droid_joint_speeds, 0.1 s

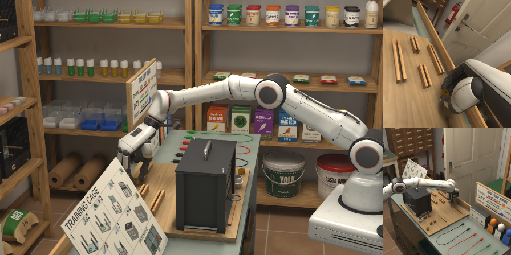R joints -4 58 49 20 67 -94, 828 186 51, 0 0 -100, 46 89 0, 15, tips 22 49 175, 34 86 177, 9 85 177, -14 58 81, -31 59 73. Torso joints 516. Base. Camera -323 1701 889, 49 -81 -32, -86 -52 -1

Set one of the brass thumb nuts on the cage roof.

[0.00, -0.03, -0.04, -0.05, 0.07, 0.03, 1.00, 0.000, 0.000, 0.000, 0.000, 0.000, 0.000, 0.000, 0.000, 0.000, 0.000, 0.000, 0.000, 0.000, 0.000, 0.000, -0.001, 0.000, 0.000, 0.00]
